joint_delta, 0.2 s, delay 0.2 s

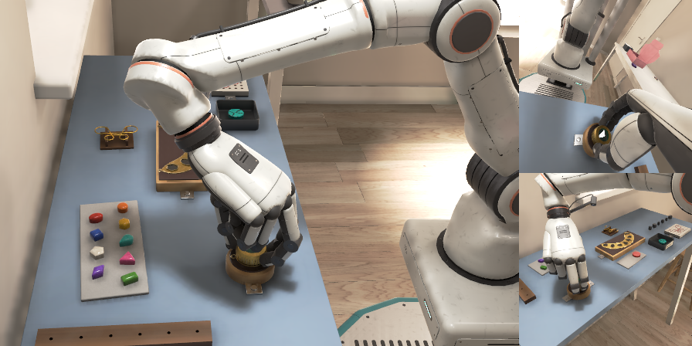R joints -11 27 78 -28 134 167, 518 152 48, -1 -1 -100, -91 42 0, 37, tips 22 37 176, 33 96 178, 8 96 177, -14 61 79, -31 59 72. Torso joints 292. Base. Camera 596 865 684, -9 -81 -57, -100 6 8

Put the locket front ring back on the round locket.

R502499502504497495488t500499500i500501500m500501500r499500500l501500500 B500500500
